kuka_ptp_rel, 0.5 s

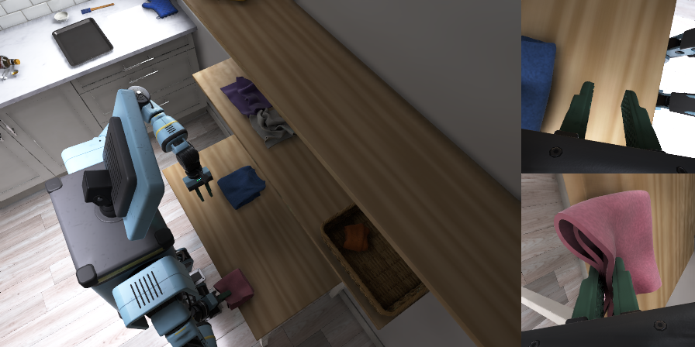R joints 13 65 -98 131 -59 -75 19, 166 -256 819, 81 8 -58, 58 5 81, 10. L joints 89 54 -110 132 72 -46 -11, 288 124 933, 0 -46 -89, -100 0 0, 31. Torso joints 517. Base. Camera 158 -553 2236, 26 43 -87, 85 -53 -1

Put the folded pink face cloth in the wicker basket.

R: PTP_REL {A1 -1.15, A2 1.58, A3 0.74, A4 2.53, A5 -6.95, A6 -3.24, A7 0.93}
R: GRIP(5.4)
